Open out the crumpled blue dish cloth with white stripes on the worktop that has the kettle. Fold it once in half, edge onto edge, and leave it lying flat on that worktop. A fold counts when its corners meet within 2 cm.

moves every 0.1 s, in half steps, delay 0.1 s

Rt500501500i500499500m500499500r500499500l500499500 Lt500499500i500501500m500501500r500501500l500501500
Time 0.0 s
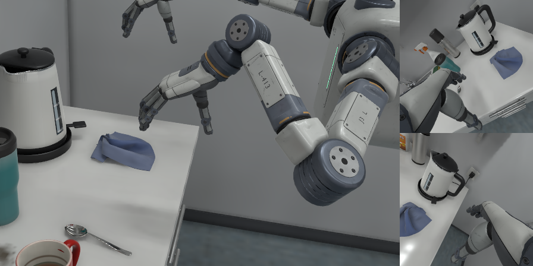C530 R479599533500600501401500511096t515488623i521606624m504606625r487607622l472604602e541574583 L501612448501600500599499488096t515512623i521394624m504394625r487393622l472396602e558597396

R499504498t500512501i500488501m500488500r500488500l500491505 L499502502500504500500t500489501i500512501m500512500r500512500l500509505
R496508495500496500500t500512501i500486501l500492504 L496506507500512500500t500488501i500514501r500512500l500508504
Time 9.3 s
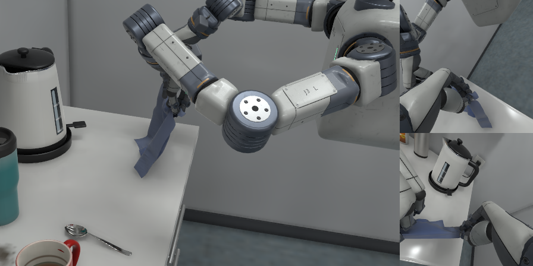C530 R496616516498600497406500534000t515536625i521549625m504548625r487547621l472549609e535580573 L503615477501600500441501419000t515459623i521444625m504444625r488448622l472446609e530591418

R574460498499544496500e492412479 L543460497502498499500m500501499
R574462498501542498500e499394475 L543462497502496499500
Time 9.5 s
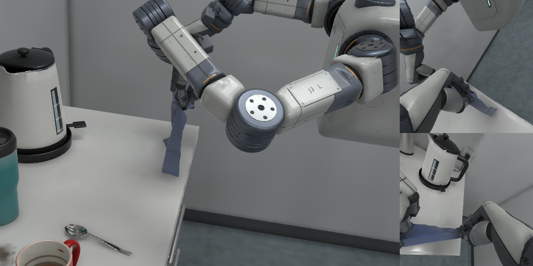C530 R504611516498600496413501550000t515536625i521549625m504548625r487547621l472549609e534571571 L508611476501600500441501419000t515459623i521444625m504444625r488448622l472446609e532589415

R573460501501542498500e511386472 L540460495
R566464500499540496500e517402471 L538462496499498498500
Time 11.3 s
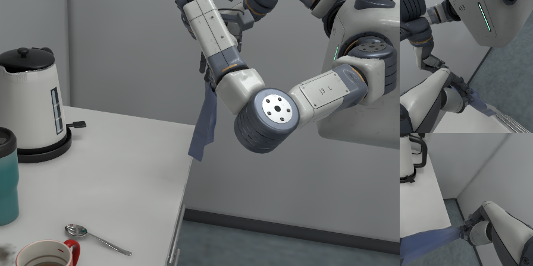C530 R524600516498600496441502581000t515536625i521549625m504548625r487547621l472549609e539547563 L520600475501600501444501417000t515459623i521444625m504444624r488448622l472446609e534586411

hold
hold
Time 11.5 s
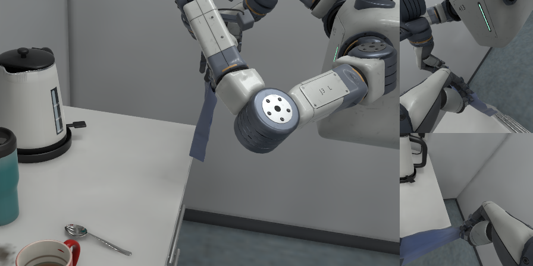C530 R524600516498600496441502581000t515536625i521549625m504548625r487547621l472549609e539547563 L520600475501600501444501417000t515459623i521444625m504444624r488448622l472446609e534586411

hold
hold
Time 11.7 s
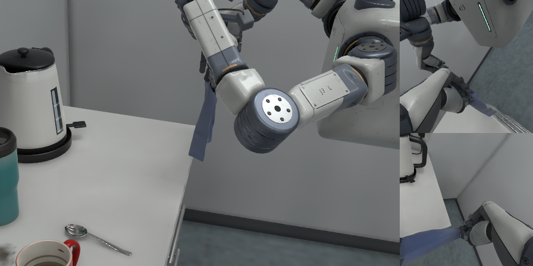C530 R524600516498600496441502581000t515536625i521549625m504548625r487547621l472549609e539547563 L520600475501600501444501417000t515459623i521444625m504444624r488448622l472446609e534586411

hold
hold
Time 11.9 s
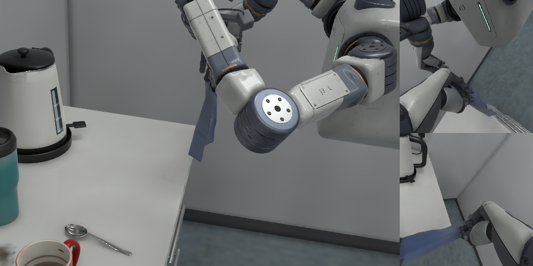C530 R524600516498600496441502581000t515536625i521549625m504548625r487547621l472549609e539547563 L520600475501600501444501417000t515459623i521444625m504444624r488448622l472446609e534586411

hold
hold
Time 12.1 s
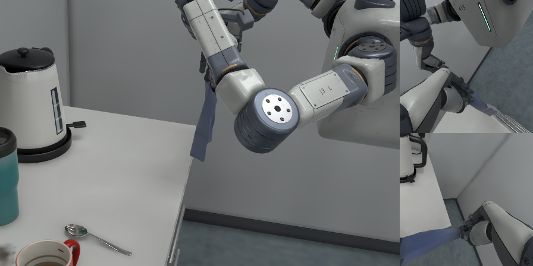C530 R524600516498600496441502581000t515536625i521549625m504548625r487547621l472549609e539547563 L520600475501600501444501417000t515459623i521444625m504444624r488448622l472446609e534586411

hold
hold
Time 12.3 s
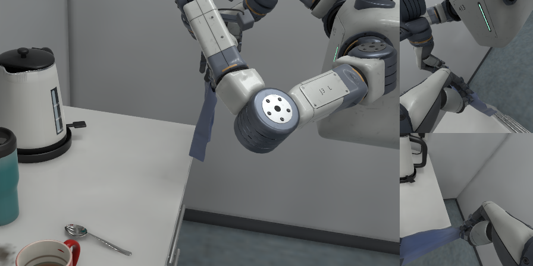C530 R524600516498600496441502581000t515536625i521549625m504548625r487547621l472549609e539547563 L520600475501600501444501417000t515459623i521444625m504444624r488448622l472446609e534586411

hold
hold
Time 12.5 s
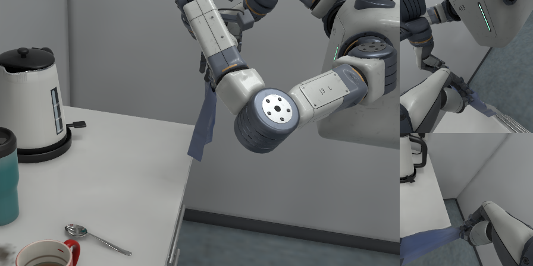C530 R524600516498600496441502581000t515536625i521549625m504548625r487547621l472549609e539547563 L520600475501600501444501417000t515459623i521444625m504444624r488448622l472446609e534586411

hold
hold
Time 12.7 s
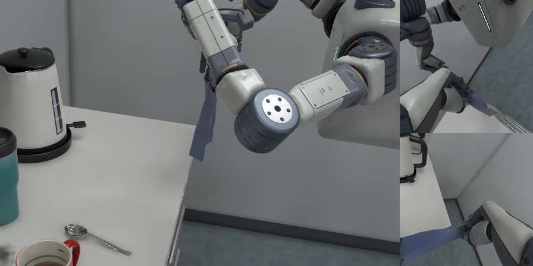C530 R524600516498600496441502581000t515536625i521549625m504548625r487547621l472549609e539547563 L520600475501600501444501417000t515459623i521444625m504444624r488448622l472446609e534586411

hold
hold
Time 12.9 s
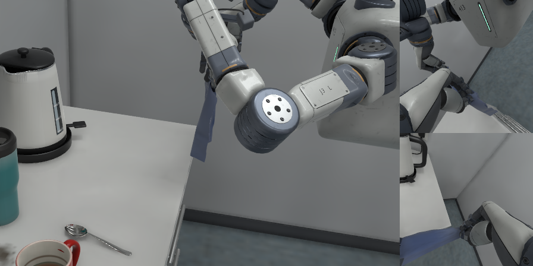C530 R524600516498600496441502581000t515536625i521549625m504548625r487547621l472549609e539547563 L520600475501600501444501417000t515459623i521444625m504444624r488448622l472446609e534586411

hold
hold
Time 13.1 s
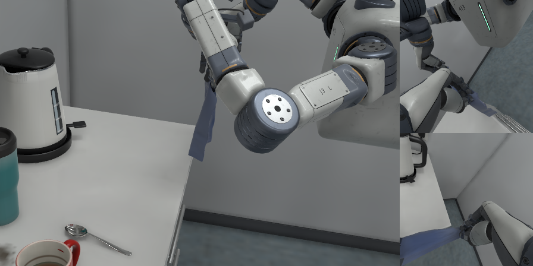C530 R524600516498600496441502581000t515536625i521549625m504548625r487547621l472549609e539547563 L520600475501600501444501417000t515459623i521444625m504444624r488448622l472446609e534586411

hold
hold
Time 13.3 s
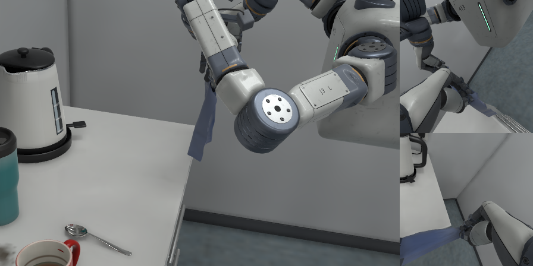C530 R524600516498600496441502581000t515536625i521549625m504548625r487547621l472549609e539547563 L520600475501600501444501417000t515459623i521444625m504444624r488448622l472446609e534586411

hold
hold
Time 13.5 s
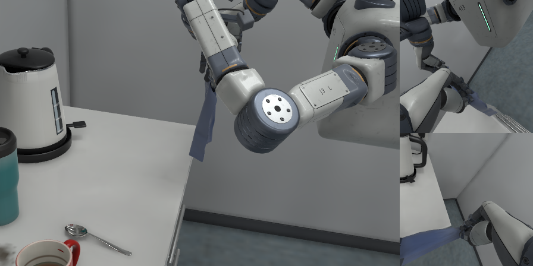C530 R524600516498600496441502581000t515536625i521549625m504548625r487547621l472549609e539547563 L520600475501600501444501417000t515459623i521444625m504444624r488448622l472446609e534586411

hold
R508514500e503492497 L506514498
